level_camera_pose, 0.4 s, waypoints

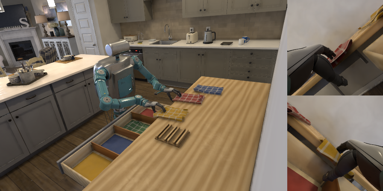R 54 773 1276, 52 77 -37, 63 -64 -44, 84, tips 15 -3 125, 20 96 125, 4 96 125. L 217 774 1511, 52 77 -37, -62 64 45, 85, tips 15 3 124, 21 -97 125, 4 -97 125. Base. Camera 1616, -5 43 90, 99 11 0
R514693569552577463563436456084t500500500i500500500m500500500 L554693628552577463438564545085t500500500i500500500m500500500 B500500500

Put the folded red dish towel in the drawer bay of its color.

R514695569558570458557428460083i501497501m500498500 L555695628559570459443572541084m500503500
